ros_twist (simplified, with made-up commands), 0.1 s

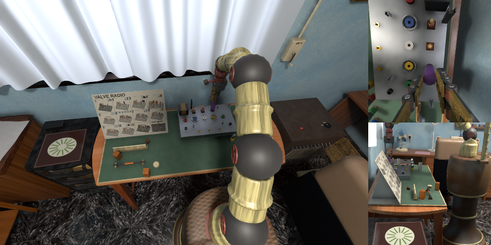R 721 -193 170, 1 0 -100, 100 -1 1, 28. Base. Camera 51 173 959, 56 -13 -82, -23 -97 0

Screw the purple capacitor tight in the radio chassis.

twist: {linear: {x: 0.000, y: 0.000, z: 0.000}, angular: {x: 0.02, y: 0.01, z: -1.94}}
gripper: {position: 0.000}
cmd_vel: {linear: {x: 0.000, y: 0.000}, angular: {z: 0.00}}
